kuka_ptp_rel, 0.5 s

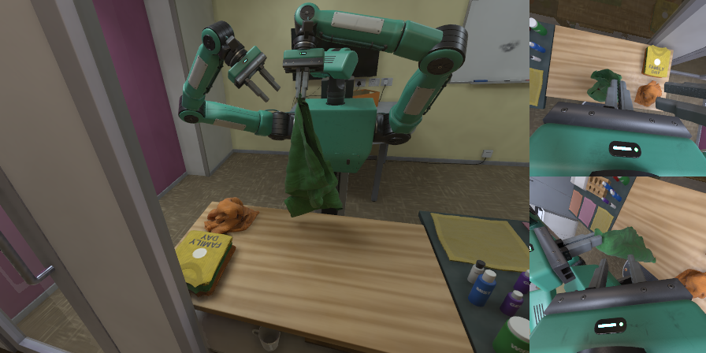R joints 121 52 -71 98 -40 88 -152, 457 -173 1326, 2 70 -72, 63 -57 -53, 37. L joints 138 7 -81 87 -73 101 -96, 456 -85 1317, 50 -1 -87, 0 -100 1, 4. Torso joints 542. Base. Camera 1183 34 1458, -83 -28 -48, -28 96 -7

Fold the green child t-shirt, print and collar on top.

R: PTP_REL {A1 1.19, A2 1.27, A3 1.09, A4 -4.91, A5 2.43, A6 4.95, A7 2.84}
R: GRIP(45.2)
L: GRIP(0.0)
